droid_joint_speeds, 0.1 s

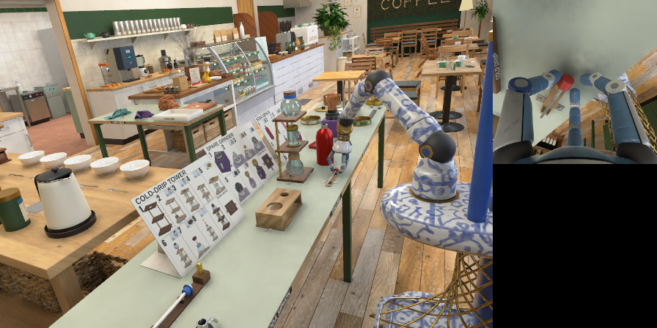R joints 36 48 -10 88 24 49 120, 469 -324 823, 11 15 -98, -99 1 -11, 29, tips 0 -33 147, 16 9 147, -14 8 147. Torso joints 513. Base. Camera 84 1285 1535, 46 -81 -36, -89 -45 -12

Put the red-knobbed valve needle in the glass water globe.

[0.00, 0.00, 0.00, 0.00, 0.00, 0.00, 0.00, 0.84, 0.000, 0.000, 0.000, -0.012, -0.010, 0.000, 0.011, -0.009, 0.001, 0.000, 0.000, 0.000, 0.00]
